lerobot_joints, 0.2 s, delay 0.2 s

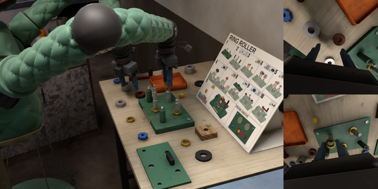R joints -45 133 45 117 113 -70 -123, 680 -257 116, 1 0 -100, -4 -100 0, 32. L joints 124 11 -116 121 -77 66 129, 557 -110 59, 15 9 -98, 48 -88 0, 66. Torso joints 455. Camera 255 -1399 700, 23 86 -46, 95 -30 -8
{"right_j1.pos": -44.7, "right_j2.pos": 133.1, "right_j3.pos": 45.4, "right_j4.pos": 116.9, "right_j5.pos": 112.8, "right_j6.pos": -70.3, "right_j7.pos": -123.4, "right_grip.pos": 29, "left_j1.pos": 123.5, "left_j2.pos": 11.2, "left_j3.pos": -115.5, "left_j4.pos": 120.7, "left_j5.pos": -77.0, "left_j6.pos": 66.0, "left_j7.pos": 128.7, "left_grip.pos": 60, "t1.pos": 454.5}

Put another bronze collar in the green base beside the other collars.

{"right_j1.pos": -45.1, "right_j2.pos": 133.0, "right_j3.pos": 45.2, "right_j4.pos": 117.1, "right_j5.pos": 112.4, "right_j6.pos": -69.8, "right_j7.pos": -123.2, "right_grip.pos": 20, "left_j1.pos": 122.7, "left_j2.pos": 21.5, "left_j3.pos": -117.0, "left_j4.pos": 123.6, "left_j5.pos": -71.7, "left_j6.pos": 64.6, "left_j7.pos": 131.2, "left_grip.pos": 60, "t1.pos": 455.8}
